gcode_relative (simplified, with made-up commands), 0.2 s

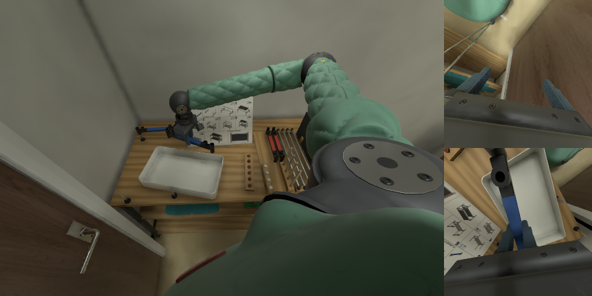R 635 -266 1061, 0 0 -100, -47 88 0, 18. L 155 298 697, 49 -6 -87, 21 98 5, 110. Base. Head -38 50. Camera 116 -49 1654, 50 -40 -77, -62 -79 0

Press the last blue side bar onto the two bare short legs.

T1 G91 G1 X12.1 Y46.7 Z-8.6 A0.1 B0.0 C6.2 S0.3
T2 G91 G1 X0.0 Y0.3 Z-0.1
